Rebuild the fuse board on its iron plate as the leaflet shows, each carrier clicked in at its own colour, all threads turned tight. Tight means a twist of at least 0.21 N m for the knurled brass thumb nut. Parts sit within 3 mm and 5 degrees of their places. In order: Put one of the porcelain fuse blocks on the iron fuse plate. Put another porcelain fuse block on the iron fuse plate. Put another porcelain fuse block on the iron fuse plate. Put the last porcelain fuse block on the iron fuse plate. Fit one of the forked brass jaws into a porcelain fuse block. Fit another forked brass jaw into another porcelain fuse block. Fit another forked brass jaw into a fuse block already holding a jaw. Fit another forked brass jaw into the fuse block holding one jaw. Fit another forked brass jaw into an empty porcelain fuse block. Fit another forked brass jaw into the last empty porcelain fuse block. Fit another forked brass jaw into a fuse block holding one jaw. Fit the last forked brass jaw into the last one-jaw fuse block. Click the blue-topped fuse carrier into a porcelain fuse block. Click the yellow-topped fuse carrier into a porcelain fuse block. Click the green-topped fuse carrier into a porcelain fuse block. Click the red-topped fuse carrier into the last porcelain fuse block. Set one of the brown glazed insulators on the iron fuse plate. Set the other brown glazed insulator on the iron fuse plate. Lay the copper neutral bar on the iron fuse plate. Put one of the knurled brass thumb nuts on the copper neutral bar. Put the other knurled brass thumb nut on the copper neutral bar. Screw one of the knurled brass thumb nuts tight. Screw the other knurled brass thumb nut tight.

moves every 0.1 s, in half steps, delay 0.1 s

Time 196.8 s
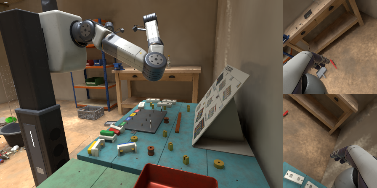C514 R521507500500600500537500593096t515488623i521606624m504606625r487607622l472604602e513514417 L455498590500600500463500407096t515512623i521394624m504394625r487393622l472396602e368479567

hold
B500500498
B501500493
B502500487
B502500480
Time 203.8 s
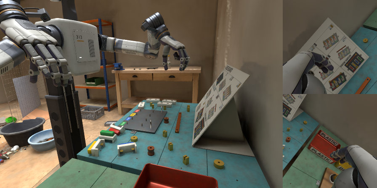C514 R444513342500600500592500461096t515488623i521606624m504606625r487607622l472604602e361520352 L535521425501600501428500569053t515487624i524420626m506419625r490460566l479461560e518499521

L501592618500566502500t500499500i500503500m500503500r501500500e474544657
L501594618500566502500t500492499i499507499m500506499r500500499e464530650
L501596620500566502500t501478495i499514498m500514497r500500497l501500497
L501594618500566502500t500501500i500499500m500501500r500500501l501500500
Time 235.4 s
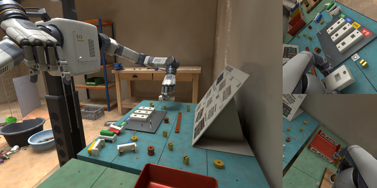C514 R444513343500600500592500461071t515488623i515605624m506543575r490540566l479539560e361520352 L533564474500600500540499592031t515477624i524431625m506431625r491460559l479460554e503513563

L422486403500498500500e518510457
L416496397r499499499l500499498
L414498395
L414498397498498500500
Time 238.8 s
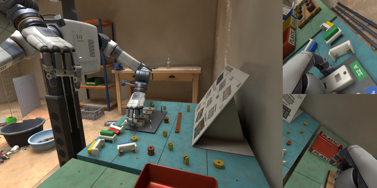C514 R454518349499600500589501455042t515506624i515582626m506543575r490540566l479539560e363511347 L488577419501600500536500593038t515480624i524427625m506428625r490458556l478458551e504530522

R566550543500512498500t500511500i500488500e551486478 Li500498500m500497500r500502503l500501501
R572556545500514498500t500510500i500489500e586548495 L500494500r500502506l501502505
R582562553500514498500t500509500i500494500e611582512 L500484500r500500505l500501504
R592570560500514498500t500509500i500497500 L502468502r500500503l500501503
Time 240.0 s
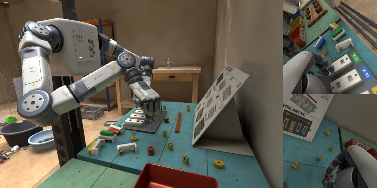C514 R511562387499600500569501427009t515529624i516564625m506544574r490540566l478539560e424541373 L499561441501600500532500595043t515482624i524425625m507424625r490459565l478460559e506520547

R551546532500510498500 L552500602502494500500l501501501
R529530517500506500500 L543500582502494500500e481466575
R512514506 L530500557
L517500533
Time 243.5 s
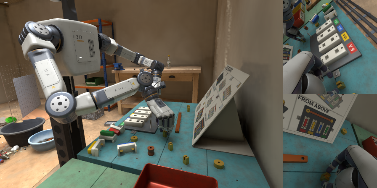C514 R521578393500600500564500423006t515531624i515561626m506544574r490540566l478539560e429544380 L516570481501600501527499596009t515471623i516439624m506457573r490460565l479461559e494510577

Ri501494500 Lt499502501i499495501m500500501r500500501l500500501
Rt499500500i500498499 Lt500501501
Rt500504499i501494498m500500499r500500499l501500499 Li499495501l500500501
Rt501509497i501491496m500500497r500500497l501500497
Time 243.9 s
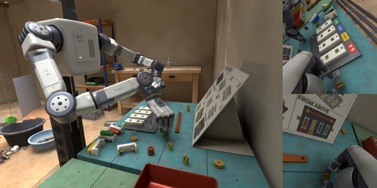C514 R521578393500600500564500423004t515531625i516558626m506544574r490540566l478539560e429544380 L516570481501600500527499596012t515473624i515435625m506457574r490460566l479461559e494510577

Rt501511497i501490497
Rt501511497i501490497m500500497r500500497l501500497
R500498500m500500497r500500497l501500497
R500488500500498500500m500500497r500500497
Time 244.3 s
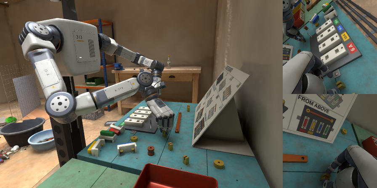C514 R521578393500600500564500423003t515533624i516557626m506544571r490540562l479539556e429544380 L516570481501600500527499596012t515473625i515434625m506457574r490460566l479461560e494510577

R496472502500494500500m500500497r500500497l500500498
R486446509500480500500m500500497r500500497l500500498
R475430519500462500500
R463434527500440500500m500500497r500501498l500501498
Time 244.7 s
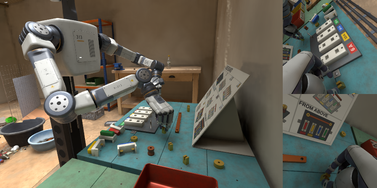C514 R519571394500600500572500430003t515533624i516557626m506544567r491540559l479539553e427542376 L516570481500600500527499596012t515473625i515434625m506457574r490460566l479461560e494510577

R451454536502422500500e449476436
R443476538502412500500m500500497e437472432
R442492540502410500500m500501498r499501499l500501499e436470438
R442500542502408500500e442468444
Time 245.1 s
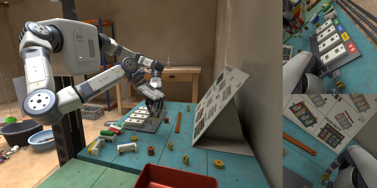C514 R509562402500600500598500478003t515533624i516557626m507544564r491541557l479540552e416537363 L516570481500600500527499596012t515473625i515434625m506457574r490460566l479461560e494510577

R444500544502408500500
R444500544502408500500m500500499r500502499l500501500
R444500542502408500500
R444502542502408500500
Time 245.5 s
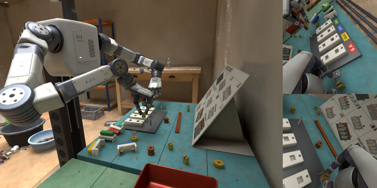C514 R496562412500600500587500549003t515533624i516557626m507545563r490543556l478542551e408530354 L516570481501600500527499596012t515473625i515434625m506457574r490460566l479461560e494510577

R446504540502410502500
R449514538502418502500
R459526530502434500500
R473530521502456502500
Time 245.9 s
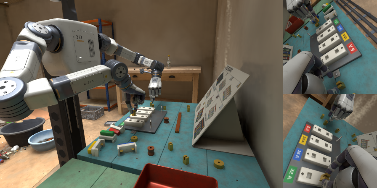C514 R486564419500600500551500586003t515533624i516557626m507545563r490543556l478542551e409527352 L516570481501600501527499596012t515473625i515434625m506457574r490460566l479461560e494510577

R486524511500476502500
R494514504500490500500
hold
hold
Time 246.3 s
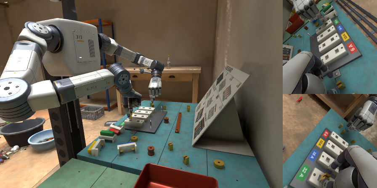C514 R484568421500600500537500593003t515533624i516557626m507545563r490543556l478542551e410528353 L516570481501600501527499596012t515473625i515434625m506457574r490460566l479461560e494510577

hold
R502502502502504502500 L500508500500496500500
R502506504504508502500 L500516500500494500500
R500508502 L498526502500492502500
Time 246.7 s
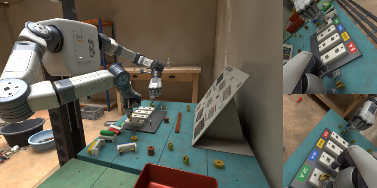C514 R484569421499600502539499592003t515533624i516557626m507545563r490543556l478542551e409528353 L516572481500600501525499597012t515473625i515434625m506457574r490460566l479461560e494511577

R500506500 L500532500500492500500
R500510500 L500530500
R500514500 L500522500
R500516500
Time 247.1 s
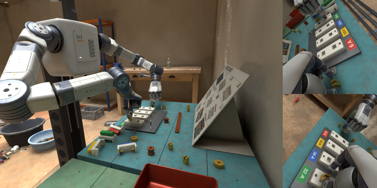C514 R484571421499600502540499592003t515533624i516557626m507545563r490543556l478542551e409529353 L516578481500600501521499598012t515473625i515434625m506457574r490460566l479461560e493513577

R500516500
R500514500
R500508500
L500500500
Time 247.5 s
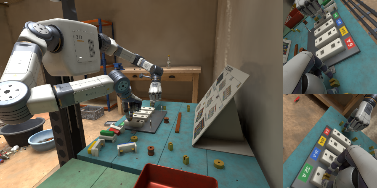C514 R484573421500600502540498592003t515532624i516556626m507545563r490543556l478542551e408530354 L515578481500600501521499598012t515473625i515434625m506457574r490460566l479461560e493513577

R500504500
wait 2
Rt501505499i501495499 Lt500493500i500505500
Rt501500500i500499500 L500500500500498500500
Rt500498500i500502500 Lt500494500i501506500
Rt500496500i499505500 Lt500495500i501506500
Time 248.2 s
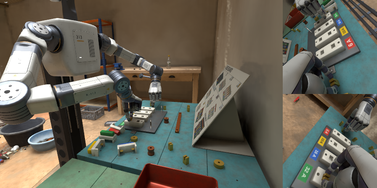C514 R484573421500600502540498592005t515531625i516557626m507545563r490543556l478542551e408530354 L515578481500600501521499598004t515467625i515439626m506457574r490460566l479461560e493513577

Rt500493500i499511500m500500502r500499502l500499501 Lt500497500i501506500
R500502500t500492500i499512499m500497504r500500504l500500503 Lt500496498i500504498r500500499
R500490500t500495500i499511499m500499507r500499504l500499504 Lt501491497i501508497m500500497r500500497l500500498
R500476498t500502500i500503500m500500504r500498506l501497504 Lt501489496i501509496l501500497
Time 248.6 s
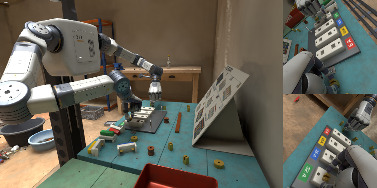C514 R484573421499600502540498592017t515524624i515568625m507543567r490542559l478541554e409530354 L515578481500600501521499598002t515466624i516441626m506456574r490459565l478461559e493513577

R506466492500498498500i500498501m500500506r500498505l501498505 Lm500500497r500500497
R511466484500494496500m500500502r500499504 L500498500t501489497i502510497m500500497r500500497l501499497
R527478465498484492500m500500502 L500488498t501490497m500500497r500500497
R542492442496476490500m500500502r500500502l500500501 L500472496500502500500m500500497r500500497l500500498
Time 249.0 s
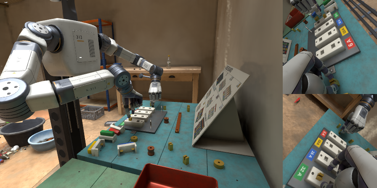C514 R487567418502600501535498594013t515527624i515567626m507543571r490540565l479539559e410527352 L515577481500600501520499598001t515465624i516441626m506456569r490460561l479460555e493513577

R559500422495468486500l500500501 L497454482500506500500m500500497r500500497l500500498
R570500407495462482500m499500502 L491444462500508502500
R574500399495458480500m499501502 L481456435500512502500m500500497r500499497l500499498
R574500397497456478500 L477474417500518500500
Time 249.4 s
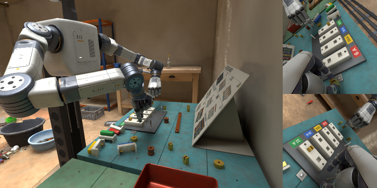C514 R502566397515599501506498600013t515527625i515567626m506543574r490540566l478539559e417523352 L513567471500600500528500596002t515465624i516441626m506456566r490459558l479459553e497513573

R576502395497456478500 L477490417500518500500m500500497l500499498e537522426
R574502397499458478500 L483498431500514500500m500499498r499499499
R566508407501462480500 L488506458500508500500
R557516424501468484500 L493510482498504500500
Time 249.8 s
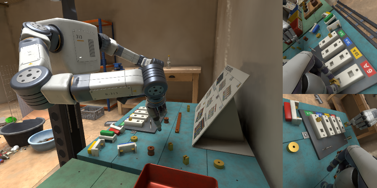C514 R516567379527596507481498598013t515527624i515567626m506544574r490540566l478539559e431519357 L510567459500600501536499593002t515465624i516441626m507455563r490458556l478459551e503517560

R540522446500478488500 L498508496498502500500
R525520467498486492500
R509514482
R504506492
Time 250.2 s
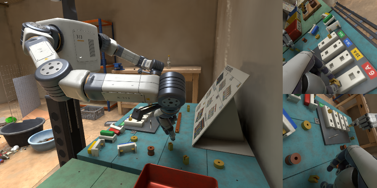C514 R522570371532594511469499595013t515527624i515567626m506544574r490540566l478539559e440516361 L510568459500600500537500593002t515465624i516441626m507455563r490458556l478459551e502517559

hold
R500500502500500500500
hold
R500504500 L500502500498498500500
R500510498 L500504500496494500500
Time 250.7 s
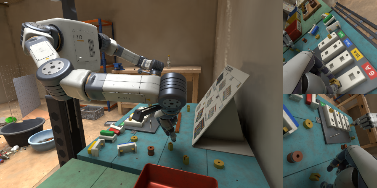C514 R522571371532594511469500595013t515527624i515567626m506544574r490540566l478539559e440516362 L510568459500600500536500593002t515465624i516441626m507455563r490458556l478459551e502518560

R500520498 L500506502494494500500
R500532500 L502506502
R500534500 L502508500498498500500
R500526498 L500512500
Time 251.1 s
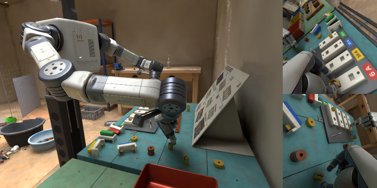C514 R522576371532594511469499595013t515527624i515567626m506544574r490540566l478539559e442517364 L510569459500600497534503594002t515465624i516441626m507455563r490458556l478459551e501518561

R500514498 L500516500
R498506500 L500516500
L500514500
L500510500
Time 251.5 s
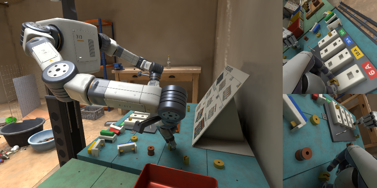C514 R522578371532594511469500595013t515527624i515567626m506544574r490540566l478539559e442518364 L510572459500600497533503594002t515465624i516441626m507455563r490458556l478459551e500520561

L500506500
hold
hold
Rt499505500i500493500 L500502500t501495499i500505499
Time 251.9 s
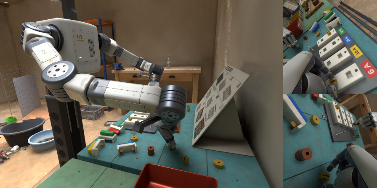C514 R522578371532594511469500595013t515527624i515567626m506544574r490540566l478539559e442518364 L510573459500600497533503594002t515465624i516441626m507455563r490458556l478459551e500520561

R500500500500498500500 Lt501500500i500501500
Rt500505500i501493500 Lt500502500i500498500
R502500500500500500500t500505500i501493500 Lt500504500i500496500
Rt500505500i501493500 Lt500507500i500493499m500500502r500501502l500501501
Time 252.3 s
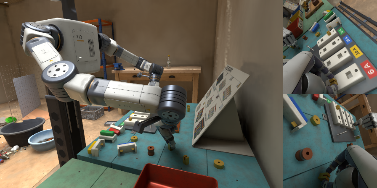C514 R522578371532594511468500595004t515532625i516559626m506544575r490540566l478539559e442518364 L510573459500600497533503594005t515466624i516438626m507455563r490458556l478459551e500520561

Rt500502499i500496498 L500500500t500508500i499493499m500499504l501503503
Rt501506498i501492497m500500498r500500499l501500499 L500486500t500508500i499496499m500500505r500501506l501502505
Rt502511496i502489495m501500497r500500497l501500497 L500470502t500502500i499500500m500501506r500501504l500501503
L503466516500502500500t500499500m500501504l500500502
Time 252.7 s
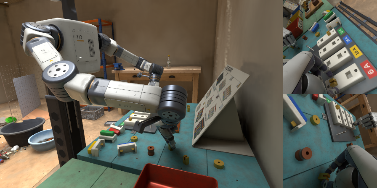C514 R522578371532594511469500595003t515533624i516557626m506544573r490540565l479539558e442518364 L510570459500600497533503594016t515475624i515432625m507455569r490460561l479461556e501519561

R498498500t501512497m500500497r500500497l501500497 L503474536r500500502l500500502
R498484502t501511497m500500497r500500497l501500498 L509486570502504500500m500500502r500500502
R498468506500502500500m500500497r500500497l500500498 L512496602504508500500r500500502l501500502
R489448520500508500500m500500497r500500497l500500498 L513502616504508500500m500500502r500500502l501500502
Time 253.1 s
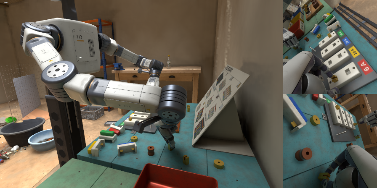C514 R522575371532594511469500595002t515533624i516557625m506544569r490540561l479539555e441517363 L511567472500600498536502593013t515473624i515433625m507456572r490460564l478461558e497513571

R476438539500516500500e436504454 L512508614504508500500m500500502r500500502
R458450562500528500500m500500497r500501497l500501498 L509516586504506500500r500500502
R445472582500536500500 L506520554502504500500l500500501
R436490601500542500500m500500497l500501498 L503516526
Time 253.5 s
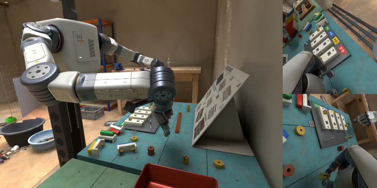C514 R514566382533594504486501599003t515533624i516557625m506544566r490541558l479540553e425520354 L513569490500600500540500592013t515473624i515433625m507456573r490460566l479461559e490507583

R430496615502548500500m500500497r499501498
R427498621502550500500
R427498619502548500500
R438500603502540498500m500501499r500502499l500501499
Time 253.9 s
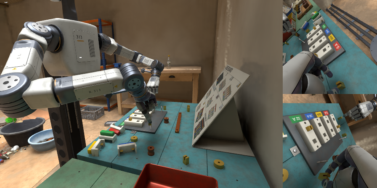C514 R502565403533594493516501599003t515533624i516557625m507544563r490542556l479541551e409525351 L513570492500600500540500592013t515473624i515433625m507456574r490460566l479461560e490507583

R451504580502532498500
R472510549502522500500
R487516525
R494514510502504500500
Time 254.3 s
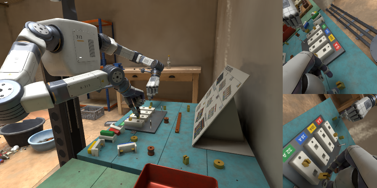C514 R493567417532594487536500593003t515533624i516557625m507545563r490543556l478542550e405530353 L513570492500600500540500592013t515473624i515433625m507456574r490460566l479461560e490507583

hold
R500502500
hold
hold
